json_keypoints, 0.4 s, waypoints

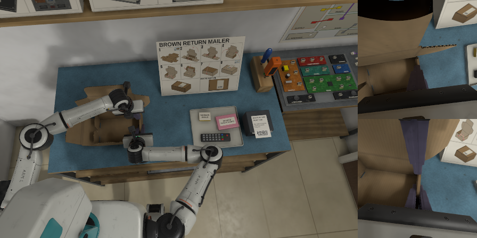R 501 -96 35, 69 3 -73, 5 -100 0, 9. L 537 -86 91, 10 -13 -99, 4 -99 13, 0. Base. Camera 123 -264 1141, 35 -2 -94, -3 -100 1
{"right": {"points": [418.5, -99.6, 122.3, 500.2, -81.3, 35.2, 501.6, -110.1, 35.3]}, "left": {"points": [525.3, -71.0, 209.7, 537.6, -96.0, 92.6, 536.9, -76.2, 90.0]}, "base": [0.0, 0.0, 0.000]}

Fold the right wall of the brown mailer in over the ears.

{"right": {"points": [419.9, -98.9, 121.7, 501.3, -81.5, 34.3, 502.7, -108.0, 34.3]}, "left": {"points": [526.0, -72.2, 188.6, 537.8, -96.4, 71.2, 537.0, -76.0, 68.8]}}
